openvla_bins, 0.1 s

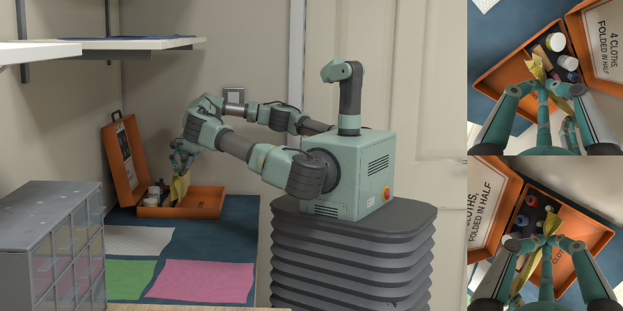R -180 21 2209, -34 85 39, 93 36 1, 4, tips 0 -7 146, 7 9 147, -7 9 147. L -189 54 2054, -34 86 37, -93 -36 -1, 4, tips 0 8 146, 6 -8 147, -8 -9 147. Base. Camera 643, 0 -98 -21

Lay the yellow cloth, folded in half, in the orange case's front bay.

127 129 131 129 128 129 0 128 128 128 128 128 128 128 128 128 127 129 130 128 128 130 0 128 128 128 128 128 128 128 128 128 128 128 128
